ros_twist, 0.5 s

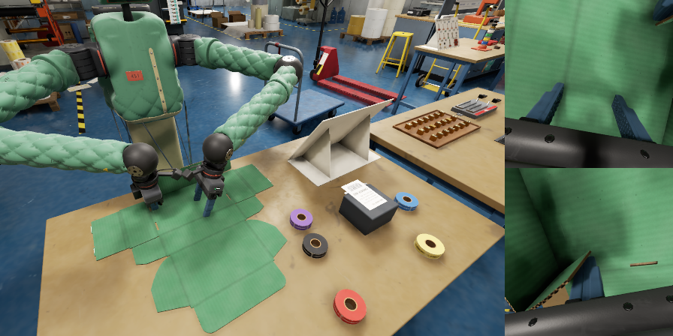R 758 -136 22, -18 -1 -98, 98 4 -18, 0. L 823 -1 17, 1 -35 -94, -100 -3 0, 70. Base. Camera 1384 -136 611, -68 39 -62, 49 87 1

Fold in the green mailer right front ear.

right_twist: {linear: {x: -0.067, y: 0.031, z: -0.001}, angular: {x: -0.01, y: 0.21, z: 0.00}}
right_gripper: {position: 0.000}
left_twist: {linear: {x: 0.000, y: 0.000, z: 0.000}, angular: {x: 0.00, y: 0.00, z: 0.00}}
left_gripper: {position: 0.070}
cmd_vel: {linear: {x: 0.000, y: 0.000}, angular: {z: 0.000}}
